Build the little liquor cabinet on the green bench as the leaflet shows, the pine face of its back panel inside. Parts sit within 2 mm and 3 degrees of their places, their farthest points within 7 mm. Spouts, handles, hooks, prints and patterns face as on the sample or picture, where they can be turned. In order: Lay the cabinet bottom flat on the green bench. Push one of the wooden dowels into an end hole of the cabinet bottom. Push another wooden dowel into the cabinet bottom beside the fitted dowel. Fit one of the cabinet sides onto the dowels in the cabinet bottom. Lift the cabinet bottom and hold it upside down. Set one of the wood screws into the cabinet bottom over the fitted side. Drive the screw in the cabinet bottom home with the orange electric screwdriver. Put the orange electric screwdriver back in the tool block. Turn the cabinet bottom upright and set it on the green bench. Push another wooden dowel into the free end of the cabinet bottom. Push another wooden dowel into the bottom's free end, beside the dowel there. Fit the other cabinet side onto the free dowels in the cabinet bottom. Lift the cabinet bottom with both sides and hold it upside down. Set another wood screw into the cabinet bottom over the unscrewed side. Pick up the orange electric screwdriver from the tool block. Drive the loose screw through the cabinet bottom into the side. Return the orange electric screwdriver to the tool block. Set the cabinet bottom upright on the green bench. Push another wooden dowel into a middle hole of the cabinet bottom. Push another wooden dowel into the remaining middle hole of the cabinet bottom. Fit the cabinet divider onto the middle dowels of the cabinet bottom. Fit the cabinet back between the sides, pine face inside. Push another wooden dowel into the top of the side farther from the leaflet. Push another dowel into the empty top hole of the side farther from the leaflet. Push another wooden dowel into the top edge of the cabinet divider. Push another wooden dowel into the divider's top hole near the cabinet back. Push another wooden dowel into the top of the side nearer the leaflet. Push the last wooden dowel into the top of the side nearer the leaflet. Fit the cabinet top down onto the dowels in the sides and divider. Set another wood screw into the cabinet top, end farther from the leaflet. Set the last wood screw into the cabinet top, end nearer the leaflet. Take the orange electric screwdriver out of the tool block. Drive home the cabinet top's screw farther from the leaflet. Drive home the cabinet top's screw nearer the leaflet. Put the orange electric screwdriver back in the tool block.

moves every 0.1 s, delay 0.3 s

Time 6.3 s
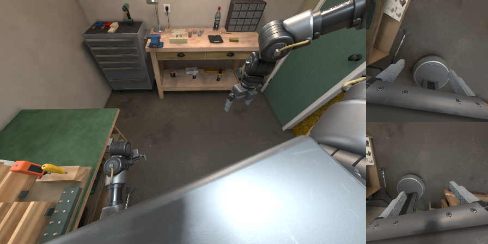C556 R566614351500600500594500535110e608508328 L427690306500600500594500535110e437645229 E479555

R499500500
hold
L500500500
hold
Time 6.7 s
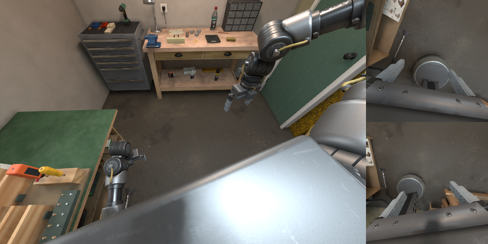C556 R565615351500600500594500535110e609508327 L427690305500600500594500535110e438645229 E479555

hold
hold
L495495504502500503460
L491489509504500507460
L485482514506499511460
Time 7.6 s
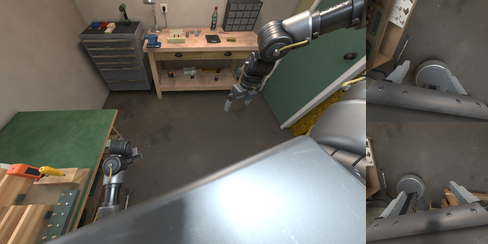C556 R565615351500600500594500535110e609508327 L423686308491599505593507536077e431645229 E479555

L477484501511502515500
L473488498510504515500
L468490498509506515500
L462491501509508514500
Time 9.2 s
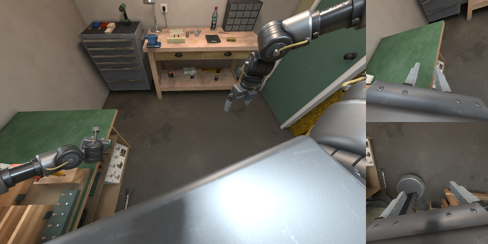C556 R565615351500600500594500535110e609508327 L373660334449560562579561506036e357584253 E479555

L471465530492512509500
L470463526491510508500e499471509
L470461522490508507500e501469511
L470458517490506506500
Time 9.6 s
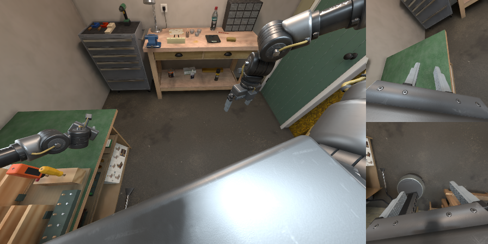C556 R565615351500600500594500535110e609508327 L361648349455559567569570485036e355572256 E479555

L470457512489504505500
L472458507490502504500
L476460503491501503500
L482469500493501502500
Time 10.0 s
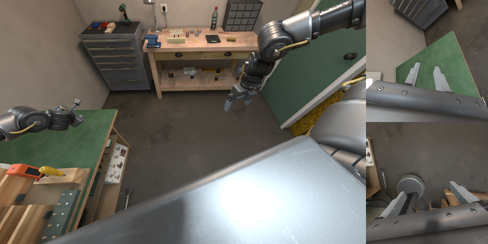C556 R565615351500600500594500535110e609508327 L349633358457563564559574467036e354560260 E479555

L488479500496500501500
L494490500498500501500e502490503
hold
hold
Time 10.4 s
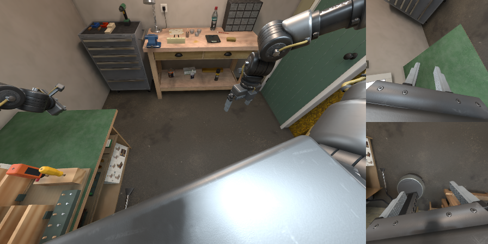C556 R565615351500600500594500535110e609508327 L339617360456569557554571456036e355550262 E479555

hold
hold
hold
R502501501501498501500
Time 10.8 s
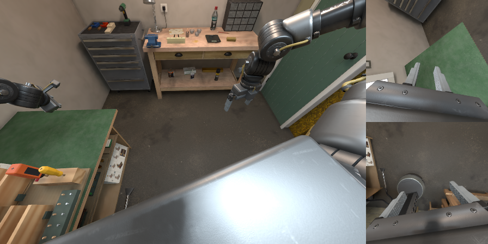C556 R565614351500600500594500535110e609508327 L337614360455570556554571455036e355547262 E479555

R504502502501496503500
R506502503502495505500e514503492
R508503505503493506500e516503489
R509504506504491507500e520507487
R509506506505489508500e525512484
R509507507507488510500e527515482
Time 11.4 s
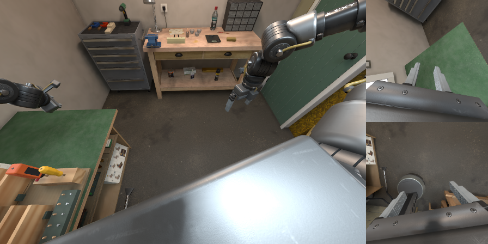C556 R567615352496600501592503539110e612509325 L337614360455570556554571455036e356547262 E479555

R509509507508486510500e530519480
R508511507510484511500e531524478
R506514507512483511500e531528477
R504516507515483511500e530533476
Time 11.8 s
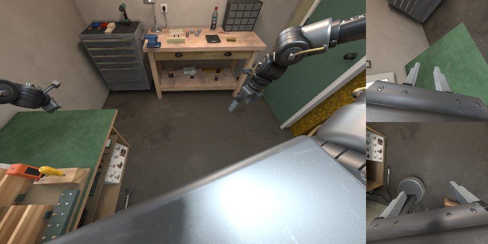C556 R570617355484599507584510553110e622513319 L337614360455570556554571455036e356547262 E479555

R500517507517482510500e528537477
R495519507519481510500e525543478
R491521507520481509500e521547480
R486523507522481507500e517552482
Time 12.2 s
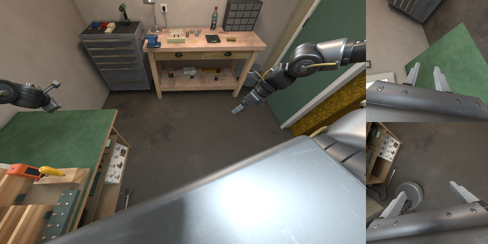C556 R573623358466593517568511573110e634524310 L337614360455570556554571455036e355547262 E479555

R479523506524481506500e513553485
R474522506524482505500e507552488
R469521505525483504500e501553492
R464520504525484502500e496552496
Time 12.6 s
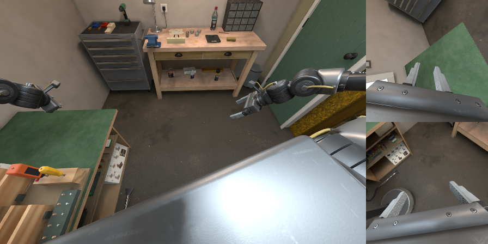C556 R569631361449581530545495589110e643543302 L337614360455570556554571455036e355547262 E479555

R460518504525485501500e491550500
R457515503525486500500e487547503
R456513501524487499500e484544505
R455510500523487499500e482540507
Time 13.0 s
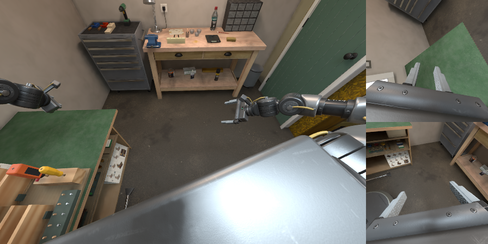C556 R557641363436565541523465591110e644566298 L337614360455570556554571455036e355547262 E479555

R456507500521489498500e481535509
R458505498519490498500e480532509
R461503497518491498500e480528509
R464501497516492498500e481523509
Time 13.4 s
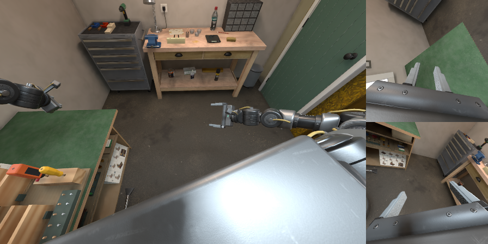C556 R539646364427550547506436577110e637584300 L337614360455570556554571455036e355547262 E479555

R470500497513494497500e483518508
R475500497511495498500e485515507
R481500498509496499500e488511505
R487499499506498499500e492507504
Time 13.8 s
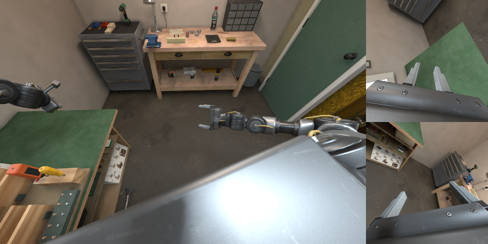C556 R523648363422540549495419558110e630596304 L337614360455570556554571455036e355547262 E479555

R493499499503499499500
hold
hold
hold
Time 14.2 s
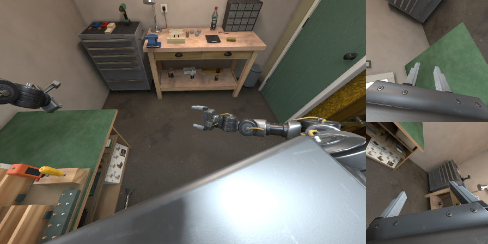C556 R514648362420535549490412547110e625601306 L337614360455570556554571455036e356547262 E479555

B502500499
B508500498
B518500495
B529500492
B540500488
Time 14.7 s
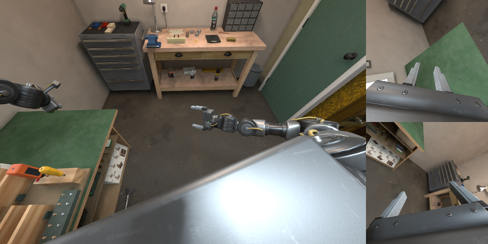C556 R513648362420535549489412546110e624601307 L337614360455570556554571455036e355547263 E479555

B549499486
B557499483
R500501501 B563499483
B568499482
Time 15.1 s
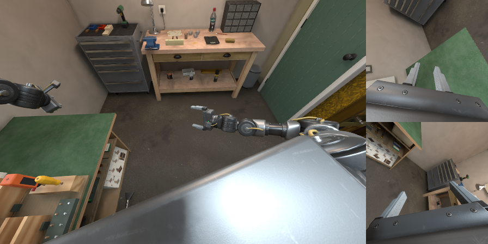C555 R513647363420535549489412545110e624601308 L337614360455569556554571455036e355547263 E479555

B569499481
B570499480
B569499481
B567499481
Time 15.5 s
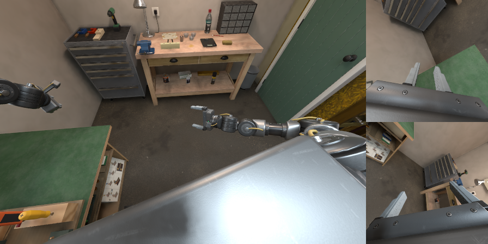C556 R513648362420535549489412546110e624601307 L337614360455569556554571455036e355547263 E479555

B562499483
B556499484
B548499486
B539499489
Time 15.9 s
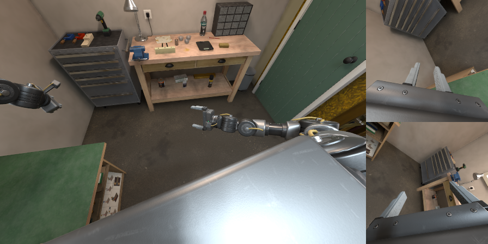C556 R513648362420535549489412546110e624601306 L337614360455570556554571455036e356547262 E479555

B529500493
B518500497
B508500499
B503500503
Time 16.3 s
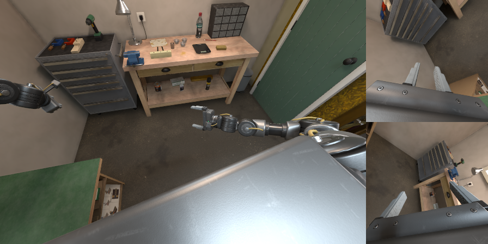C556 R514648362420536549489412546110e625601305 L337615360455570556554571455036e356547261 E479555

B504500511
B507500520
B511500528
R497501502 L497503502 B515500535
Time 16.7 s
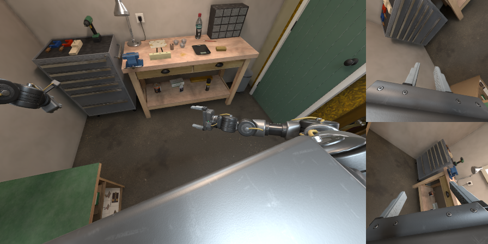C556 R513648362420535549489412546110e624601306 L337614360455570556554571455036e356547262 E479555

B518500542
L498500499 B521501549
L499499498 B523501555
R499500500 L499499498500499500500 B526501561
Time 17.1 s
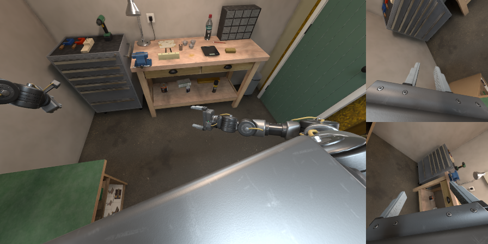C556 R513648362420535549489412546110e624601306 L337614360455570556554571455036e355547262 E479555

B529501567
L499501501 B531502572
B532502577
B534502580
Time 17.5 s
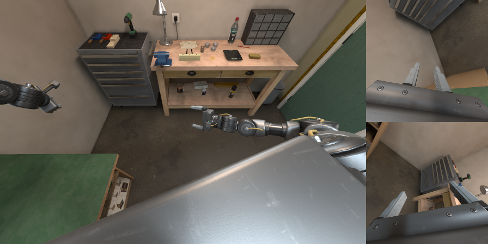C556 R513648362420535549489412546110e624601307 L337614359455570556554571455036e355547262 E479555

L499500498 B535503583
R499499499 B536503587
B536503587
B538503587
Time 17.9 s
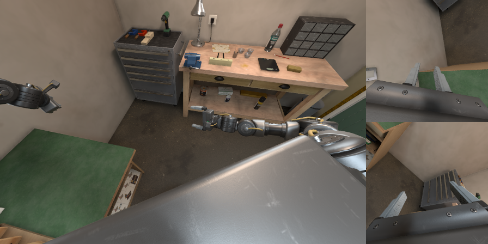C556 R513648362420535549489412546110e624601306 L337614359454570555554571455036e355547262 E479555

B538503588
B538503588
B537503587
B536503584
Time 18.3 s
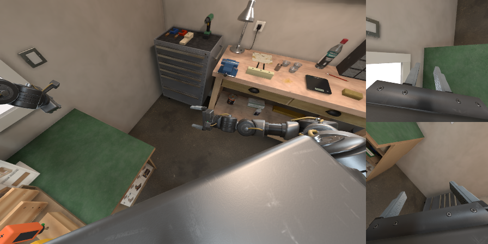C556 R513648362420535549489412546110e624601307 L337614359454570555554571455036e355547262 E479555

B535503582
B533503577
B532503573
B530503568
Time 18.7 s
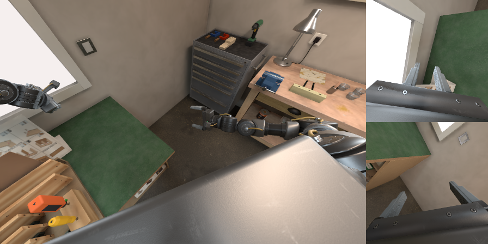C556 R513648362420535549489412546110e624601306 L337614359454570555554571455036e355547262 E479555

B528502563
B525502557
R501500499 L501499500 B523502552
B520502547
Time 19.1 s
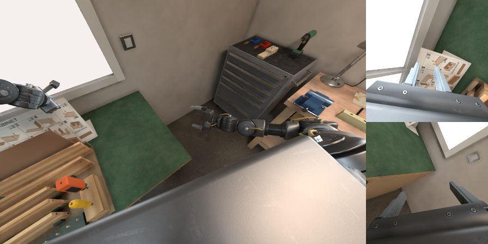C556 R513648362420535549489412546110e624601307 L337614359455570555554571455036e355547262 E479555

R501499499 L501499500 B517501539
R501499499 L501500500 B513501531
R502499499 L502499500 B510501524
B507501518
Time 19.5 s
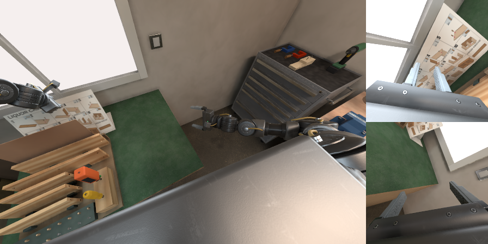C556 R513648362420535549489412546110e624601307 L337614359455570556554571455036e355547262 E479555

R502500499 L502498500500501500500 B504501510
hold
hold
hold
